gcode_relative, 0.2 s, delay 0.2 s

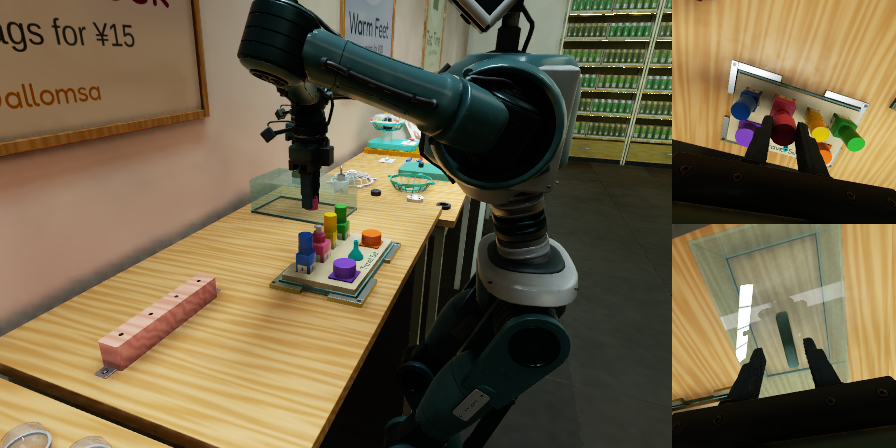R 507 -270 994, 1 0 -100, -17 -98 0, 46. L 375 64 1004, 0 1 -100, -5 -100 -1, 27. Base. Camera 105 875 1283, 24 -90 -36, -97 -26 1

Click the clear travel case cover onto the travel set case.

T2 G91 G1 X-1.4 Y-0.2 Z-9.0 A0.0 B0.0 C0.0 S21.4
